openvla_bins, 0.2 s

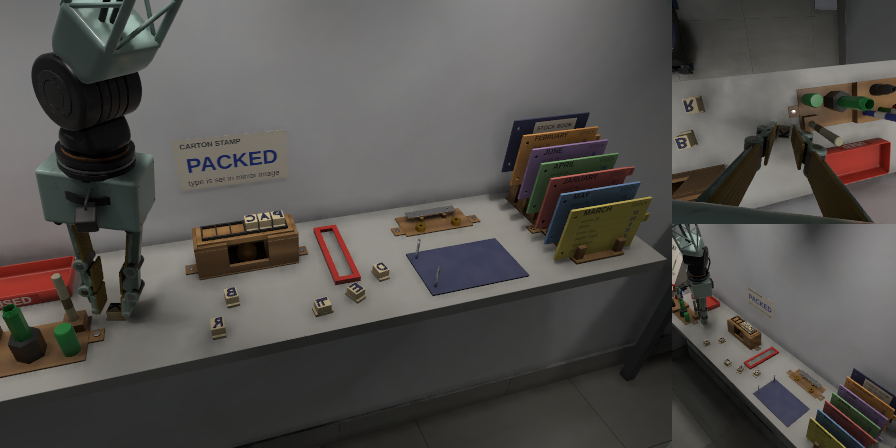R -344 114 744, -18 80 57, -98 -13 -13, 31. Camera 578, 2 -81 -58

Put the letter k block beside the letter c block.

127 134 132 128 128 128 45
